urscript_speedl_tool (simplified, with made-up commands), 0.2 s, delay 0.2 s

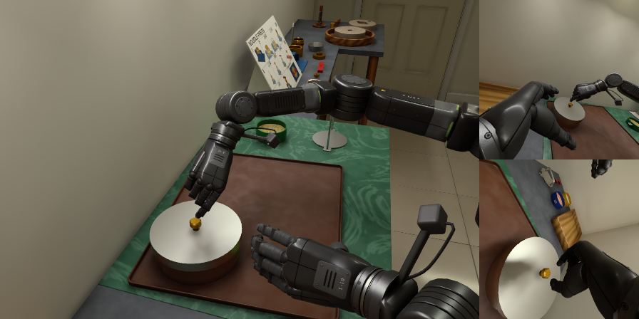R -88 538 651, -44 90 0, -4 -2 -100, 18, tips 14 24 124, 15 70 125, 7 44 64, -10 42 56, -22 42 51. L 84 416 421, -9 50 86, 97 24 -4, 96, tips 15 12 123, 21 -106 124, 4 -106 125, -13 -107 122, -28 -104 102. Camera 676, -1 54 84, 100 1 0

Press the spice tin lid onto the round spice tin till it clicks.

right: speedl(in_tool([0.162, -0.037, -0.115, 0.00, 0.00, 0.00]), a=5)
right: rq_move(171)
right: set_thumb([0.000, 0.000, 0.000])
right: set_index([0.000, 0.000, 0.000])
right: set_middle([-0.002, 0.002, 0.009])
right: set_ring([0.000, -0.005, 0.004])
right: set_little([0.001, -0.004, 0.007])
left: speedl(in_tool([0.004, 0.003, 0.002, 0.00, 0.00, 0.00]), a=5)
left: rq_move(0)
left: set_thumb([0.000, 0.000, 0.000])
left: set_index([0.000, 0.000, 0.000])
left: set_middle([0.000, 0.000, 0.000])
left: set_ring([0.000, 0.000, 0.000])
left: set_little([0.000, 0.000, 0.000])
